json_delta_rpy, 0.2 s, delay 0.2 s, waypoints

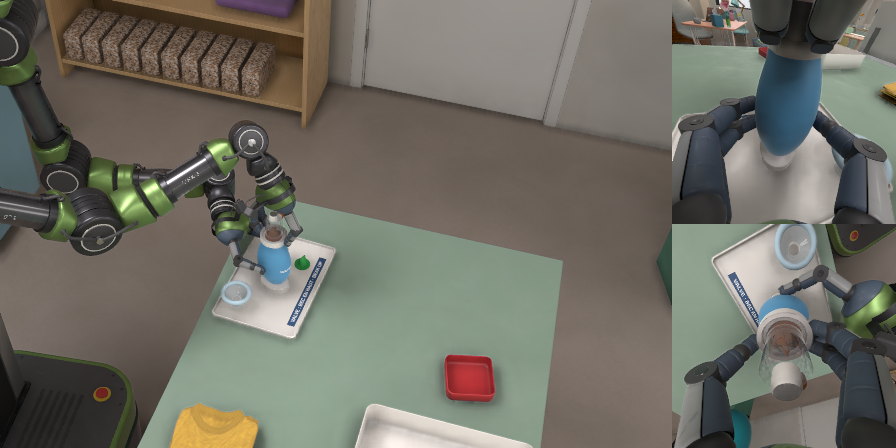R 641 133 1009, -1 0 -100, -89 46 1, 48, tips 0 -33 144, 12 34 146, -12 31 146. L 631 134 921, 85 -48 -22, -49 -87 3, 54, tips 0 36 144, 12 -35 146, -12 -34 145. Base. Camera 907 -1173 2414, -7 69 -72, 99 15 5

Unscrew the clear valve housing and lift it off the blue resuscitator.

{"right": {"position": {"x": 0.2, "y": -0.2, "z": 0.5}, "rotation": {"roll": -0.2, "pitch": -0.8, "yaw": 45.3}, "grip": 0.28, "thumb": {"thumb_x": 0.0, "thumb_y": -1.1, "thumb_z": 0.1}, "index": {"index_x": 0.0, "index_y": 1.0, "index_z": 0.0}, "middle": {"middle_x": 0.0, "middle_y": 1.0, "middle_z": 0.0}}, "left": {"position": {"x": 0.0, "y": -1.0, "z": -2.2}, "rotation": {"roll": 0.2, "pitch": 0.4, "yaw": -0.1}, "grip": 0.31, "thumb": {"thumb_x": 0.0, "thumb_y": -28.5, "thumb_z": -7.7}, "index": {"index_x": 0.0, "index_y": 21.9, "index_z": -4.9}, "middle": {"middle_x": 0.0, "middle_y": 26.7, "middle_z": -8.6}}, "base": {"forward": 0.0, "left": -0.2, "turn_left": 0.0}}
